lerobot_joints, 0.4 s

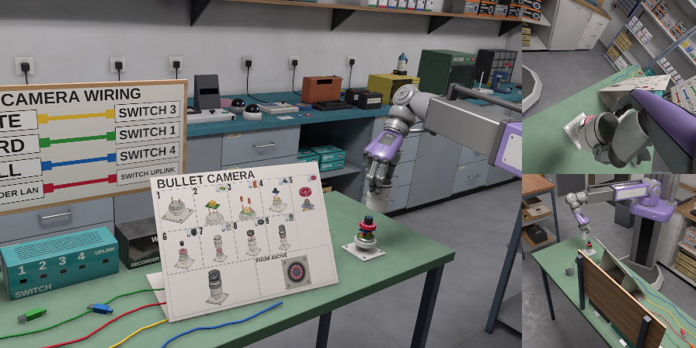R joints 33 93 184 33 -105 -110, 616 -256 178, 4 -4 -100, 13 99 -4, 49, tips 15 14 122, 24 78 123, 6 78 123, -8 29 64, -17 31 56. Torso joints 694. Base. Camera 300 890 604, 47 -81 -35, -85 -53 8
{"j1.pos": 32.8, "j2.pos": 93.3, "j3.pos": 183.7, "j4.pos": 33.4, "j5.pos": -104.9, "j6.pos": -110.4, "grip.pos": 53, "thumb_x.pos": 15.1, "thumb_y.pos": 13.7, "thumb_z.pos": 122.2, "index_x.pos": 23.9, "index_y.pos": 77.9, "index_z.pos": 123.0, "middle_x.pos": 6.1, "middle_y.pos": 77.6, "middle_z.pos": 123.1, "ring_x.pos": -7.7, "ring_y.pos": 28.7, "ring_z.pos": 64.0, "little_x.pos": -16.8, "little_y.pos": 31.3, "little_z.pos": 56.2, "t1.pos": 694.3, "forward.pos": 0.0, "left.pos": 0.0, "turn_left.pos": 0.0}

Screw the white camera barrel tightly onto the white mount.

{"j1.pos": 29.0, "j2.pos": 92.3, "j3.pos": 191.5, "j4.pos": 33.3, "j5.pos": -110.0, "j6.pos": -114.3, "grip.pos": 37, "thumb_x.pos": 15.7, "thumb_y.pos": 32.7, "thumb_z.pos": 118.2, "index_x.pos": 22.7, "index_y.pos": 66.8, "index_z.pos": 122.0, "middle_x.pos": 6.0, "middle_y.pos": 67.6, "middle_z.pos": 120.9, "ring_x.pos": -7.8, "ring_y.pos": 28.7, "ring_z.pos": 62.6, "little_x.pos": -16.2, "little_y.pos": 31.3, "little_z.pos": 56.8, "t1.pos": 694.4, "forward.pos": 0.0, "left.pos": 0.0, "turn_left.pos": 0.0}
